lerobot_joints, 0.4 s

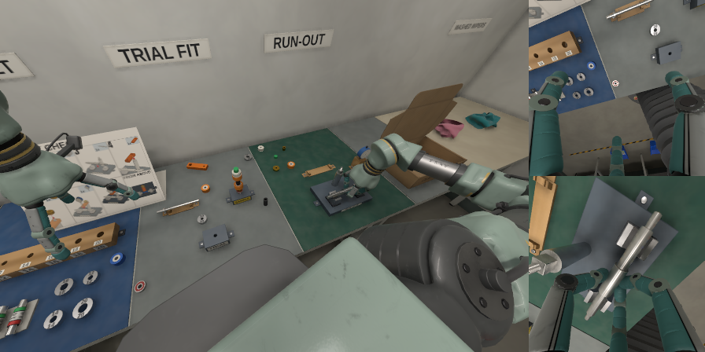R joints 117 113 -126 117 -134 89 -6, 261 -564 67, 17 -4 -98, -96 21 -17, 12, tips 0 -21 146, 5 9 141, -5 9 140. L joints 107 36 -90 108 -113 117 -57, 455 151 292, 0 0 -100, 0 -100 0, 142, tips 0 82 147, 71 -41 147, -71 -41 147. Torso joints 360. Base. Camera 91 -46 614, 57 -38 -73, -55 -83 0
{"right_j1.pos": 116.5, "right_j2.pos": 112.9, "right_j3.pos": -126.1, "right_j4.pos": 117.0, "right_j5.pos": -134.2, "right_j6.pos": 89.4, "right_j7.pos": -5.6, "right_grip.pos": 9, "right_thumb_x.pos": 0.0, "right_thumb_y.pos": -21.5, "right_thumb_z.pos": 145.9, "right_index_x.pos": 5.0, "right_index_y.pos": 9.0, "right_index_z.pos": 140.6, "right_middle_x.pos": -5.5, "right_middle_y.pos": 9.1, "right_middle_z.pos": 140.1, "left_j1.pos": 107.0, "left_j2.pos": 35.9, "left_j3.pos": -90.2, "left_j4.pos": 107.6, "left_j5.pos": -113.4, "left_j6.pos": 117.0, "left_j7.pos": -56.7, "left_grip.pos": 100, "left_thumb_x.pos": 0.0, "left_thumb_y.pos": 82.0, "left_thumb_z.pos": 146.6, "left_index_x.pos": 71.1, "left_index_y.pos": -41.0, "left_index_z.pos": 146.5, "left_middle_x.pos": -71.1, "left_middle_y.pos": -41.0, "left_middle_z.pos": 146.5, "t1.pos": 360.3, "forward.pos": 0.0, "left.pos": 0.0, "turn_left.pos": 0.0}

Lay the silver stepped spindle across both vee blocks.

{"right_j1.pos": 116.8, "right_j2.pos": 112.7, "right_j3.pos": -127.9, "right_j4.pos": 116.4, "right_j5.pos": -134.1, "right_j6.pos": 87.5, "right_j7.pos": -4.8, "right_grip.pos": 13, "right_thumb_x.pos": 0.0, "right_thumb_y.pos": 12.0, "right_thumb_z.pos": 125.1, "right_index_x.pos": -18.6, "right_index_y.pos": -10.7, "right_index_z.pos": 116.5, "right_middle_x.pos": 17.0, "right_middle_y.pos": -9.6, "right_middle_z.pos": 118.1, "left_j1.pos": 107.0, "left_j2.pos": 35.9, "left_j3.pos": -90.2, "left_j4.pos": 107.7, "left_j5.pos": -113.4, "left_j6.pos": 117.0, "left_j7.pos": -56.7, "left_grip.pos": 100, "left_thumb_x.pos": 0.0, "left_thumb_y.pos": 82.0, "left_thumb_z.pos": 146.6, "left_index_x.pos": 71.1, "left_index_y.pos": -41.0, "left_index_z.pos": 146.5, "left_middle_x.pos": -71.1, "left_middle_y.pos": -41.0, "left_middle_z.pos": 146.5, "t1.pos": 360.3, "forward.pos": -0.1, "left.pos": -0.1, "turn_left.pos": 0.0}
